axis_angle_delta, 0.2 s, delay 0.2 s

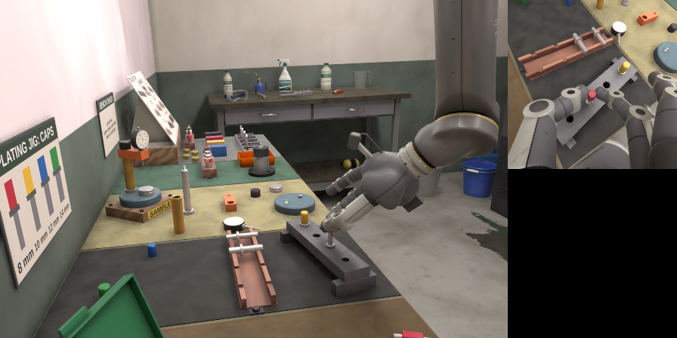R 487 -81 107, 60 -40 -69, -50 -86 7, 7, tips 0 -17 175, 30 93 177, 0 13 177, -30 93 177. Camera 687 592 425, -7 -95 -30, -100 9 -4

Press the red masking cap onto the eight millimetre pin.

position: 0.1 -0.1 -1.0; rotation: 0.66 -0.75 -0.01 0.6; gripper: 0.0; thumb: 0.0 1.1 -0.4; index: 0.0 0.1 -0.1; middle: 0.0 -1.8 -0.8; ring: 0.0 0.0 0.0
